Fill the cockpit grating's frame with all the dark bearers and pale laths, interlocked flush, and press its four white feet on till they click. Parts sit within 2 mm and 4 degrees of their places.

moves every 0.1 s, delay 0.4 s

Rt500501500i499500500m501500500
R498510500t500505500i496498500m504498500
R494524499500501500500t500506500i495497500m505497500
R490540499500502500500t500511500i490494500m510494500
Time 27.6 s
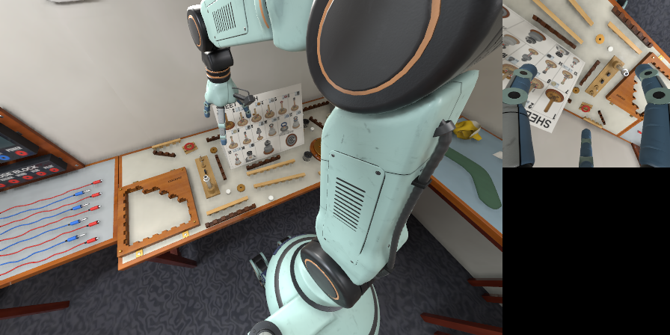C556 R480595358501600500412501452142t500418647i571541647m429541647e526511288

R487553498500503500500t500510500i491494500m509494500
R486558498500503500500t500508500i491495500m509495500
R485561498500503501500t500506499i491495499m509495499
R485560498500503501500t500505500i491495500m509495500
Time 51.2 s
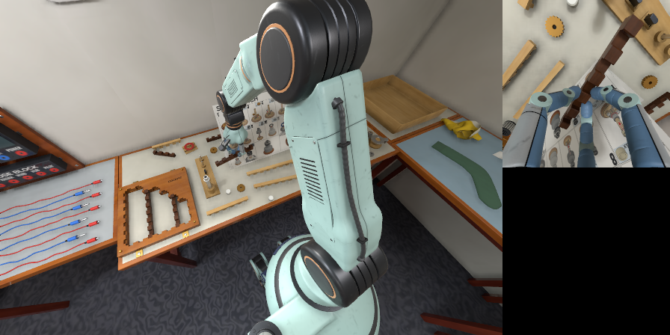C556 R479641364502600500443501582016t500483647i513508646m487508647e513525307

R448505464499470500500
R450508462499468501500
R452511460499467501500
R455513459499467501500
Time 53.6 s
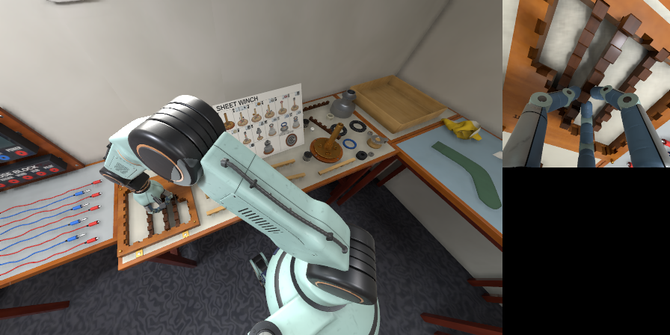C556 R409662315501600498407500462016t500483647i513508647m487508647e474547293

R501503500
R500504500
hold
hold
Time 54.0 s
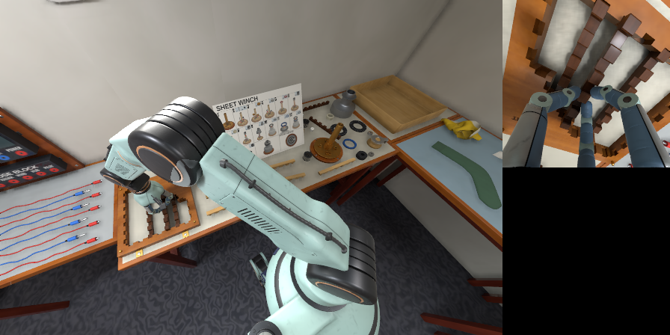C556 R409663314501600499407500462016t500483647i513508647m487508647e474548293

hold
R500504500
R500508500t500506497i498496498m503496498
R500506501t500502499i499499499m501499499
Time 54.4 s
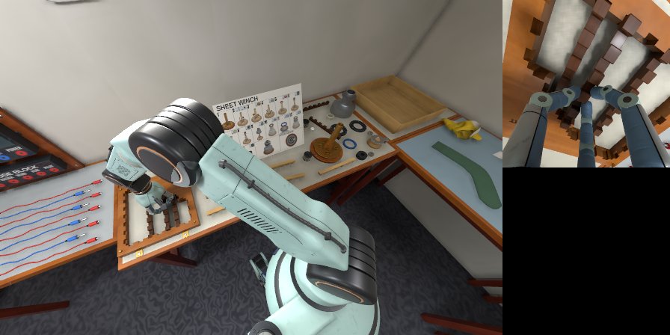C556 R409664314501600499407500462016t500483647i513508647m487508647e473548293

R500502501t500499500i501501500m499501500
Rt500497500i503502500m497501500
Rt500496500i504502500m496502500
hold
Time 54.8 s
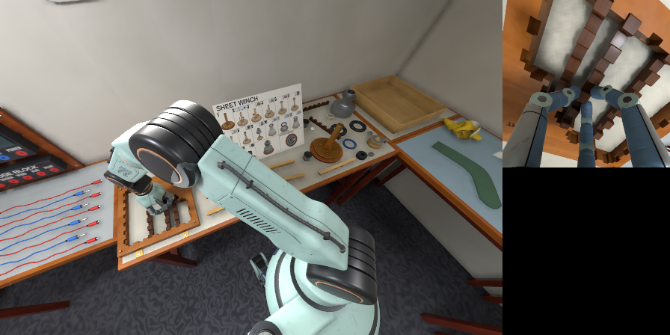C556 R409666315501600498407500462017t500482647i514508647m487508647e473549294

Rt500499500m497501500
hold
R500499500t500499500
R500493500
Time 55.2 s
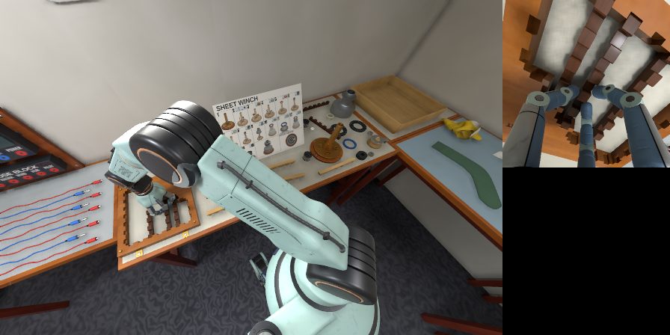C556 R409666315501600498407500462024t500479647i517510647m484510647e473549294

R501486501i501500500m499500500
R508479507500499500500
R517473515
R526467525500499500500
R533465532500498500500i501501500m499501500
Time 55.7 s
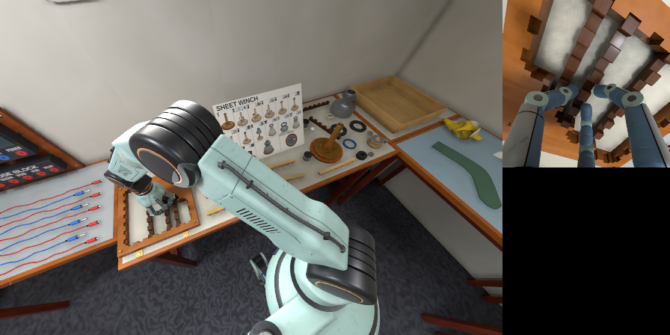C556 R409664315501600499407500462026t500478647i518511647m482511647e474548293

R539466537500498500500
R542471539500498500500t500499500
R544475540500497499500
R545478540500497499500
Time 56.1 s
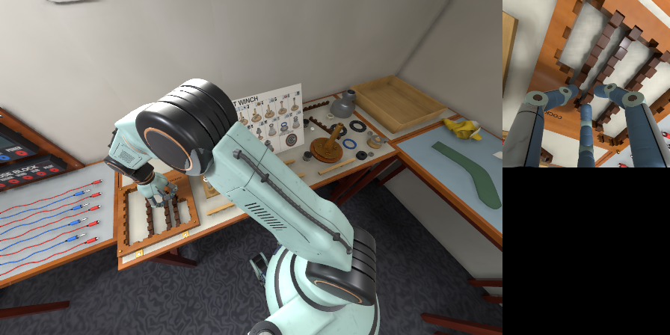C556 R418652323500600499408500461027t500478647i519511647m481511647e484537296

R548482539500497500500
R550486536500497500500
R553491532500497499500
R556495530501497499500
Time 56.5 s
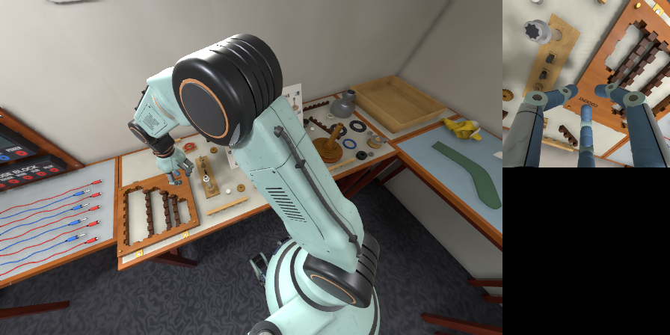C556 R437639339500600498410499457029t500477647i520511647m481511647e498528300

R558497527501497500500
R558499525501497500500
R559501525501496499500
R558501525501496499500
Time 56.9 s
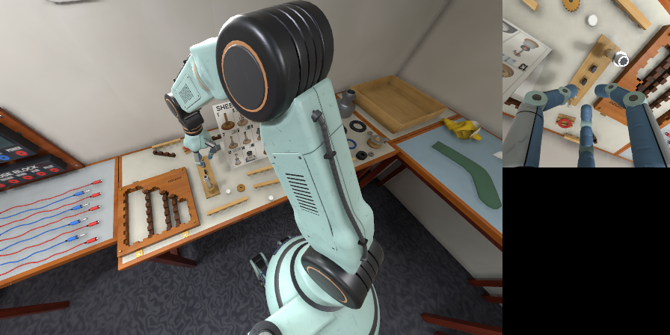C556 R460634354500600498412499453030t500477647i520511647m480512647e510523303

R560501524500496500500
R558501523500496500500
R549501520501497499500
R537501515501498499500
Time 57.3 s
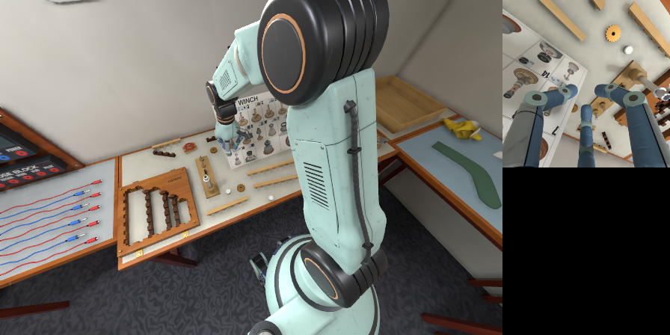C556 R485634365499600499414499448030t500477647i520511647m480512647e521520305

R520501508
hold
R500500500
hold
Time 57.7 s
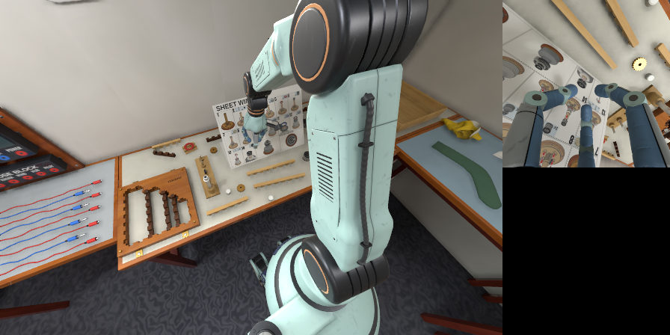C556 R508634374499600499417498444030t500477647i520511647m480512647e528520308

hold
B500496497
B501488493
B501480488
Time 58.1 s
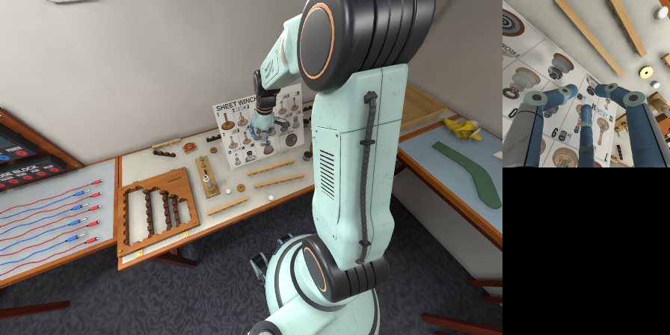C556 R512634375499600499417499444030t500477647i520511647m480512647e529520308

B502474484
B502470481
B502469481
B501470482
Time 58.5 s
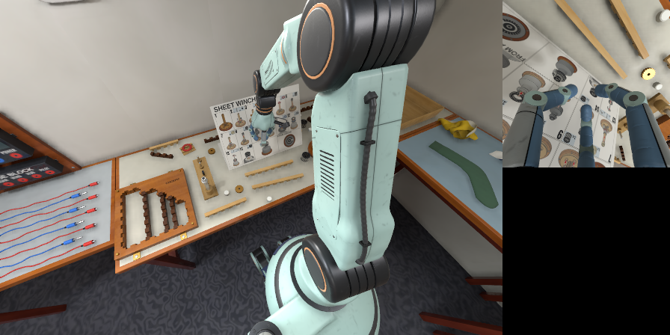C556 R512634375500600499417499444030t500477647i520511647m480512647e529520308

B501475485
B501482489
B501490494
hold
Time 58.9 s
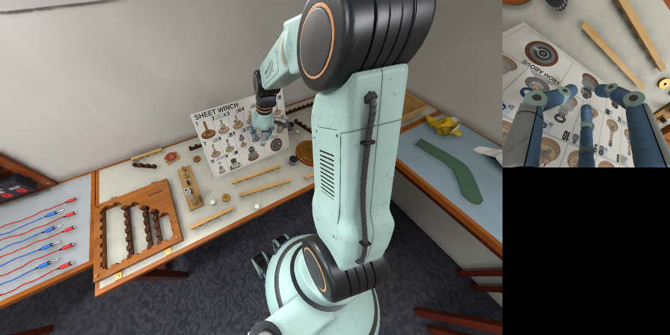C556 R512634375499600499417499444030t500477647i520511647m480512647e529520308

hold
hold
hold
hold
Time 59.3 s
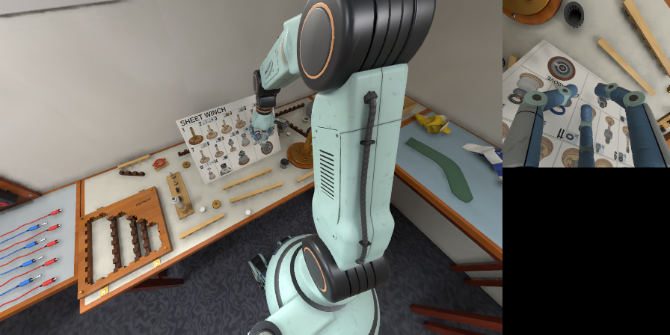C556 R512634375499600499417499444030t500477647i520511647m480512647e528520308

hold
hold
R515501508500499500500
R531503517500498500500
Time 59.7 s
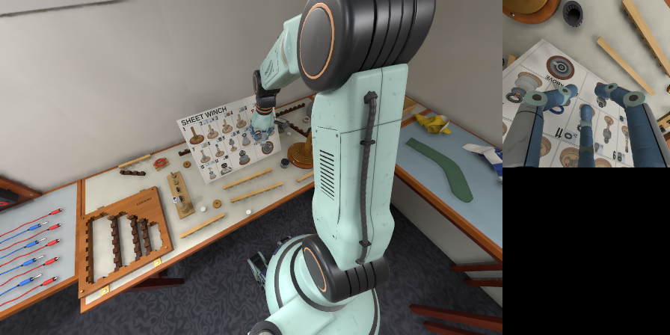C556 R512634375499600499417499444030t500477647i520511647m480512647e529520308

R545504525500497500500
R553505530501497500500
R555507533501497500500
R555508535501497500500
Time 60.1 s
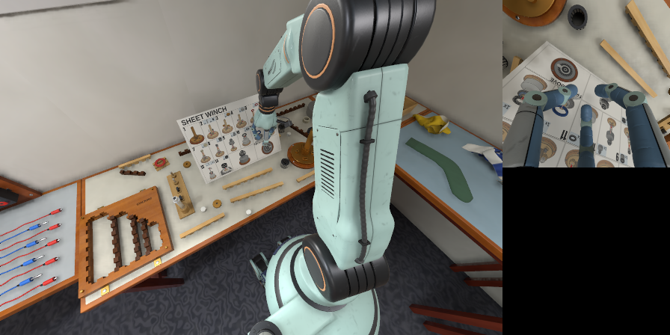C556 R518635379499600499418499442030t500477647i520511647m480512647e531521311

R551512539501496499500
R546517542501496499500
R542523544501496499500
R539527545501496499500
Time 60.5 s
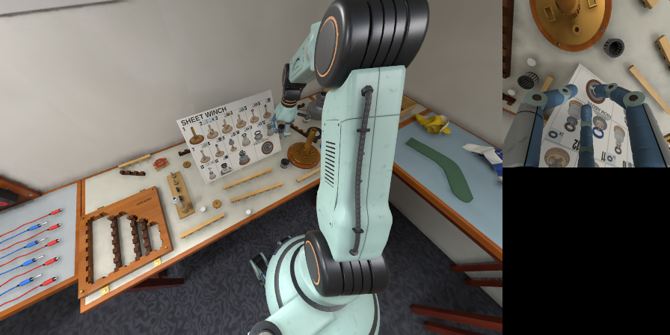C556 R542638392499600499421498439030t500477647i520511647m480512647e540528320

R537531543502497498500
R534534540502497498500
R522529527
R510522514500499500500
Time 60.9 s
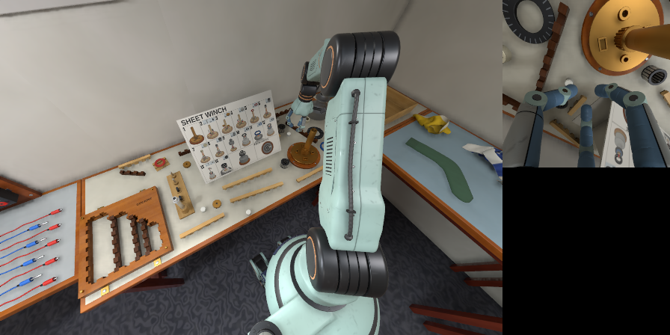C556 R561646411499600499425499434030t500477647i520511647m480512647e549544335

R503511505500499501500
hold
hold
R499501500
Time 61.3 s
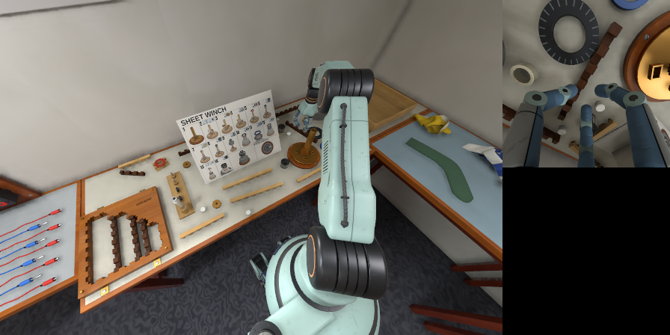C556 R571659423500600499427500432030t500477647i520511647m480512647e556563344

hold
hold
R499509499
R498517498
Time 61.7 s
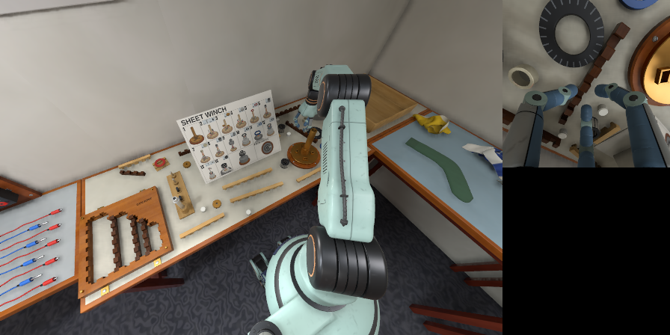C556 R572660423500600500427500431030t500477647i520511647m480512647e556564345

R498519499
R499516500t500507500i495497500m505497500
R500509500501500499500
Rt500507499i495497499m505497499
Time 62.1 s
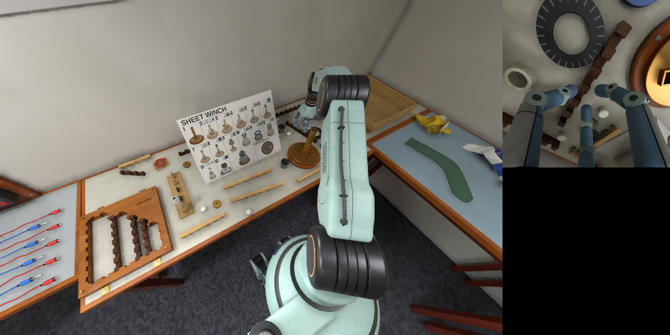C556 R571663423500600500428500431030t500477647i520511647m480512647e556565346

R500500500500500500500t500502499i495497499m506496499
Ri495496499
Rt500502499i499499499m501499499
Rt500506498i496497498m504497498
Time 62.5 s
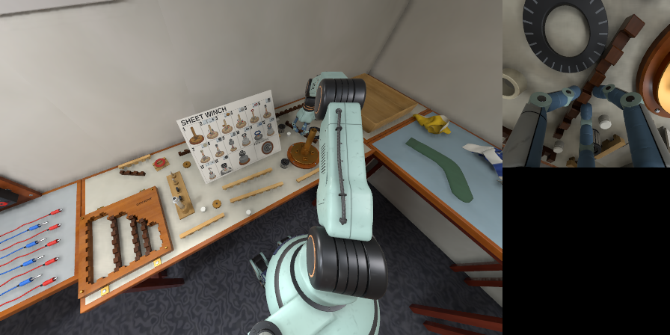C556 R571668423501600500428501431020t500483647i516510647m485509647e556567346

Rt500507497i495497497m506496497
R501499500m506496497
R500495500
R500487500t500505498i495496497
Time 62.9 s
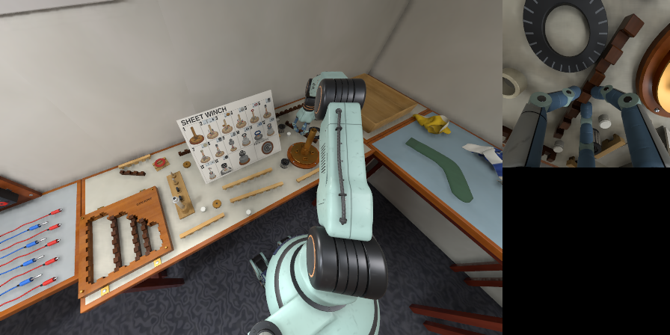C556 R571668423500600500428500431018t500483647i514509647m486509647e556567346

R500474500
R500464500
R500474500
R500492500
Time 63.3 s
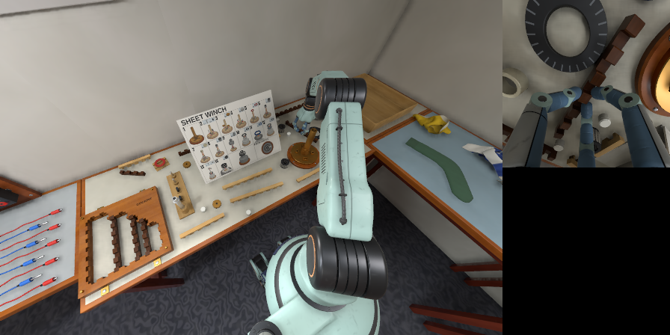C556 R571665423500600500428500431017t500484647i514509646m486509647e556566346

hold
hold
R496485493500499500500
R492468486499497500500
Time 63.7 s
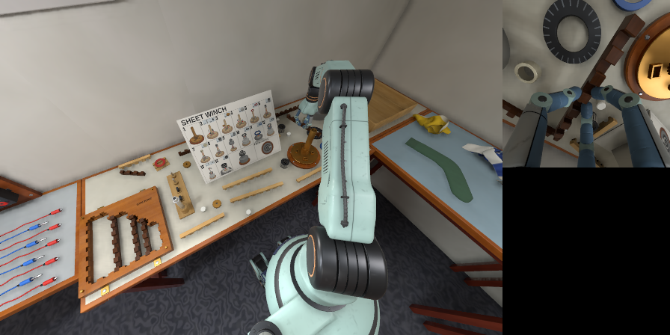C556 R571655423500600500427500431017t500484647i514509646m486509647e555561344

R488454479499496499500
R486447474499496499500
R483444471499497499500
R480447469498497499500
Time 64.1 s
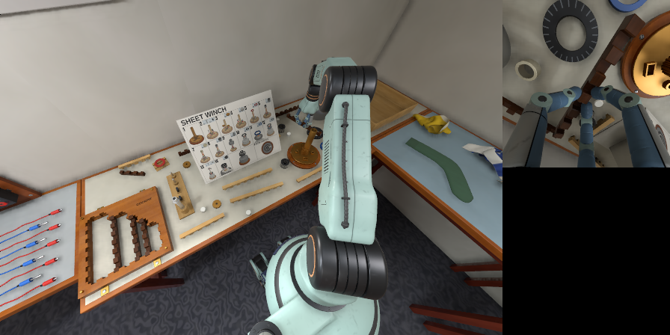C556 R569649420500600500429500430017t500484647i514509646m486509647e554554341

R475454464
R468461459i496496498m505495497
R461474457498501501500
R454485456498502501500
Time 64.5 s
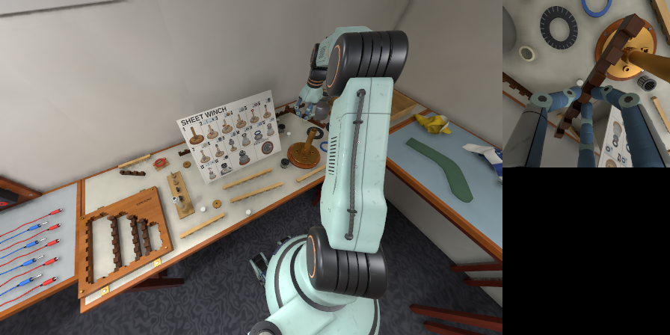C556 R562626408502600499433501426017t500484647i514509646m486509647e548535328

R450495458499502501500
R446499460499503501500
R445502462499503501500
R446504464499503501500
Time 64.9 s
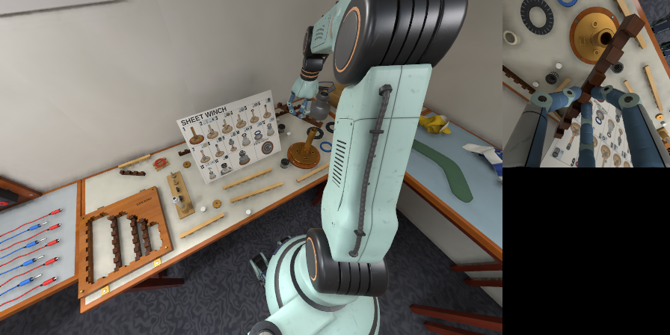C556 R546614390502600498432500427017t500484647i514509646m486509647e541520311

R445506465499504501500
R444506465499504501500
R444506465499503502500
R445506465499503502500
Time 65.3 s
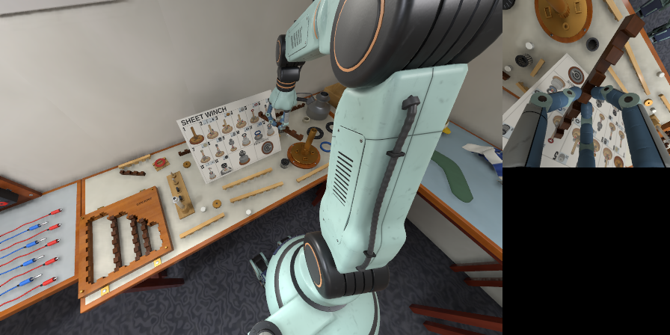C556 R522614373501600498429500429017t500484647i514509646m486509647e534514298

R445507465499503501500
R444507465499503501500
R443507465499504502500
R445507465499504502500
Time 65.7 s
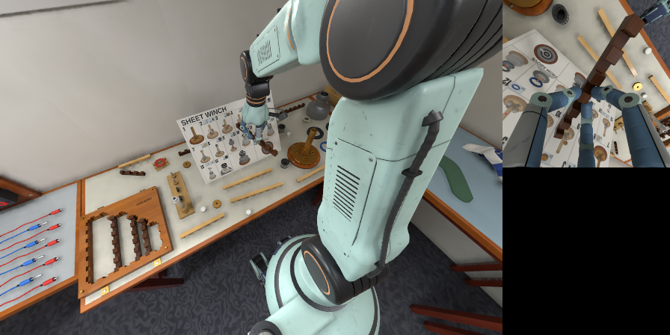C556 R498617358500600498426499433017t500484647i514509646m486509647e529512291

R444507465499503501500
R444507465499503501500
R444508465499503502500
R444508465499503502500
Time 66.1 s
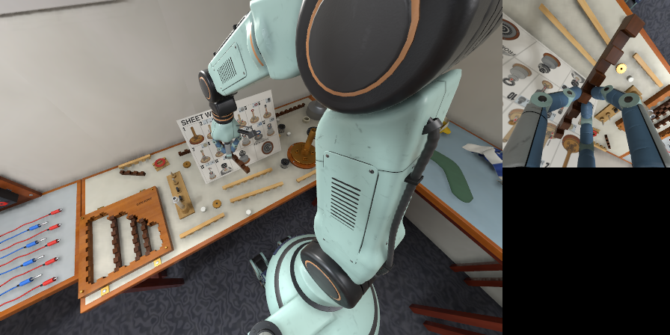C556 R474620343499600498422498437017t500484647i514509646m486509647e523512289

R444509465499504502500
R444510465499504501500
R444512465500503501500
R446516466500503502500
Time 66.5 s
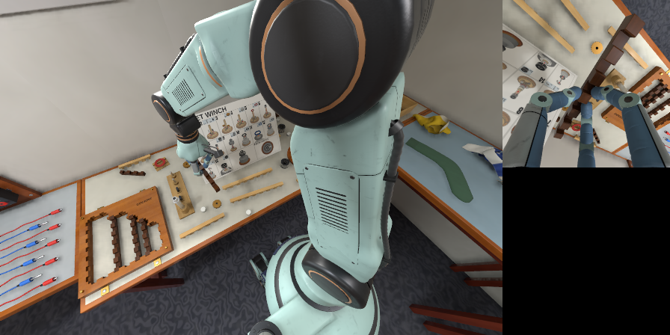C556 R450623328498600497420496440017t500484647i514509646m486509647e512515288

R446521466500503502500
R448524467500503501500
R450528468499503501500
R449532468499503502500
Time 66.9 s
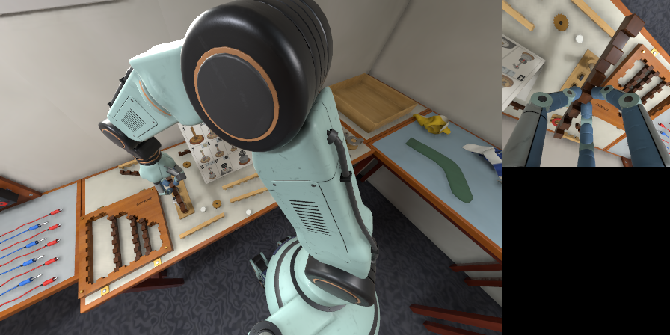C556 R426628313497600497417496445017t500484647i514509646m486509647e498522287

R450533468500503502500
R453533469500503502500
R453535469501503501500m504494497
R456535472501502500500
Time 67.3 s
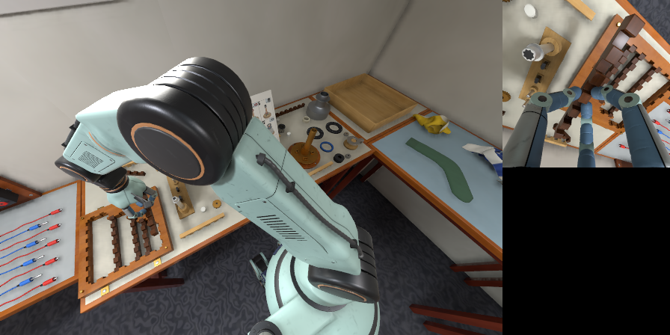C556 R404640299496600497414495448017t500484647i514509646m486509647e480535284

R470530481500502501500
R485522492499501503500
R495511498
hold
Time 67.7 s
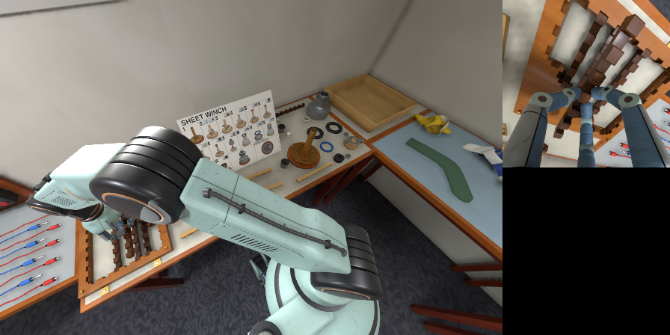C556 R384654286496600499412496452017t500483647i514509646m486508647e464554278

R500501500
Ri497495498
hold
R500502501500499501500
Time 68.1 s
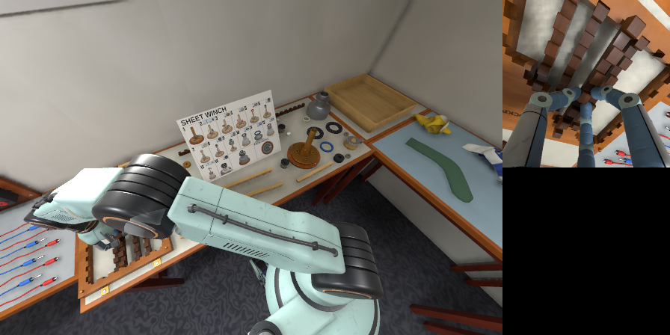C556 R379660284493600498412493453017t500483647i514509646m486508647e461560277

R499503501499498502500
R499503500
R499503500501500499500
R500503499501500499500
